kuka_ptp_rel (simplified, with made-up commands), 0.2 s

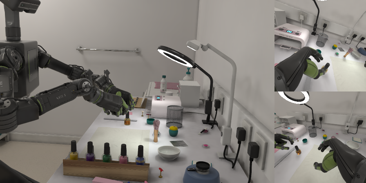R joints 25 64 -29 122 54 -47 66, 484 -205 114, 17 61 -78, 98 -14 11, 47, tips 15 16 124, 24 78 125, 6 78 125, -10 40 66, -22 39 59. L joints 58 38 -74 102 33 -34 103, 548 -4 78, 9 -81 -58, -99 -10 0, 30, tips 15 -25 124, 23 -70 125, 6 -70 125, -10 -40 66, -22 -39 60. Torso joints 313. Base. Camera 419 -1368 455, 13 97 -21, 99 -13 3

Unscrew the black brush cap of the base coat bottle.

R: PTP_REL {A1 -1.23, A2 -8.86, A3 -1.79, A4 -3.33, A5 -7.90, A6 2.25, A7 2.70}
R: GRIP(47.6)
L: PTP_REL {A1 -0.21, A2 -0.13, A3 0.26, A4 0.31, A5 -0.61, A6 -0.69, A7 0.36}
L: GRIP(31.0)
